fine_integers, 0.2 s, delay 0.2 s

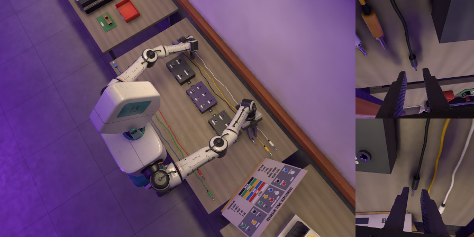R 623 -279 42, -3 -53 -85, 100 -5 0, 23. L 595 542 43, -6 74 -67, -100 -9 0, 32. Base. Camera 139 -371 1459, 11 29 -95, 84 -53 -6
62251,-27894,4242,19601,18629,-5569,2346,59515,54188,4338,-18090,16608,8065,3203,0,0,0

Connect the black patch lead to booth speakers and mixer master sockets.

62179,-28003,2069,19959,18233,-5757,2200,59454,54254,2034,-18412,16326,8129,2200,0,1,0
